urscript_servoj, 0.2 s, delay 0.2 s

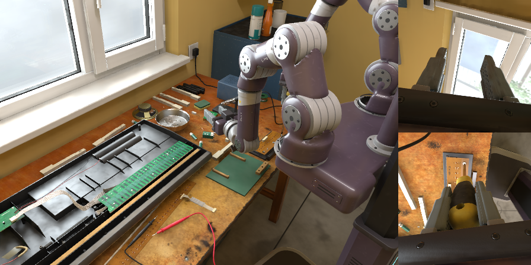R joints 0 14 36 109 1 21 -117, 371 -186 941, 0 0 -100, -89 -45 0, 32. L joints -12 31 80 76 0 -94 0, 491 95 933, 98 -21 -6, 21 98 0, 50. Torso joints 751. Base. Camera -272 793 1553, 63 -52 -57, -62 -79 4
servoj([-0.0067, 0.2382, 0.6270, 1.9109, 0.0089, 0.3686, -2.0442]) # right
rq_move(167) # right
servoj([-0.2124, 0.5489, 1.4017, 1.3187, -0.0020, -1.6432, 0.0034]) # left
rq_move(119) # left
set_torso([0.751])
set_base([0.000, 0.000, 0.0000])

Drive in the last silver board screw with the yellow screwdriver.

servoj([-0.0093, 0.2593, 0.6404, 1.9000, 0.0030, 0.3450, -2.3432]) # right
rq_move(255) # right
servoj([-0.2125, 0.5498, 1.4014, 1.3178, -0.0019, -1.6426, 0.0034]) # left
